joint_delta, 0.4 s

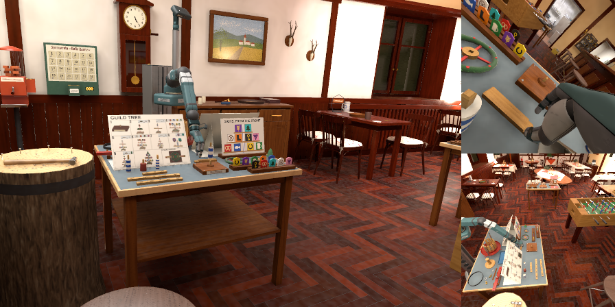R joints 41 75 62 6 -2, 615 -461 819, -1 -2 -100, 78 -63 0, 19, tips 15 23 124, 15 71 125, 6 43 74. Torso joints 724. Base. Camera 1666 -2026 1311, -46 85 -25, 87 48 5

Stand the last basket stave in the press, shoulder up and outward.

R500543471486500501t500500500i500500500m500501500 B500500500
